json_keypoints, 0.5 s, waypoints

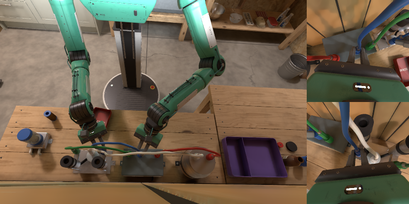R 669 -57 119, 61 32 -73, 47 -88 0, 16. L 679 124 139, 58 -31 -76, -47 -88 0, 16. Base. Camera 805 128 880, -45 6 -89, -1 100 7
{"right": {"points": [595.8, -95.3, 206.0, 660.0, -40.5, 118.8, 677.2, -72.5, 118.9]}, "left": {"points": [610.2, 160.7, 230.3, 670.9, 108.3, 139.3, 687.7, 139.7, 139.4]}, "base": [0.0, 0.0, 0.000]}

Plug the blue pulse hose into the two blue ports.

{"right": {"points": [596.0, -93.9, 209.1, 663.1, -46.6, 121.0, 672.8, -64.7, 121.0]}, "left": {"points": [610.8, 159.1, 234.2, 674.2, 113.7, 142.3, 683.7, 131.6, 142.3]}, "base": [0.0, -0.2, 0.000]}
